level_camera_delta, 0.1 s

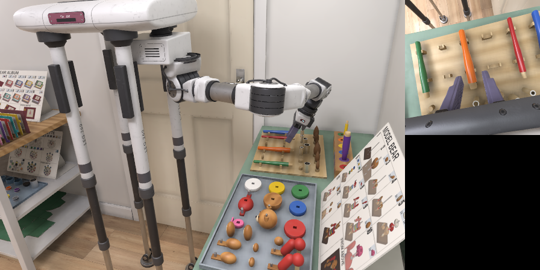R 313 536 1127, -41 90 14, 30 -1 95, 35. Base. Camera 615, -3 41 91, 100 6 0

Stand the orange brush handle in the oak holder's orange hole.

R477504503507500520500 B500500500
